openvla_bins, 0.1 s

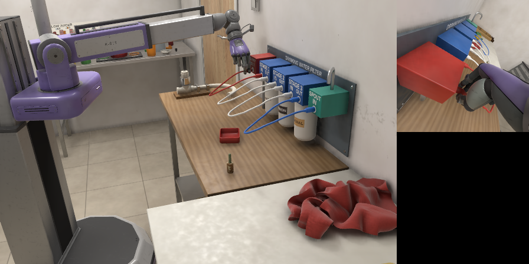R 205 -265 1588, 19 89 42, 14 40 -91, 8, tips 14 37 122, 23 61 123, 6 59 123, -8 29 64, -17 31 56. Base. Camera 1415, -6 -91 -41

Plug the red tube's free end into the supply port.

129 128 128 128 128 128 0 131 138 115 127 120 123 128 121 122 128 128 128 128 128 128 128 128 128
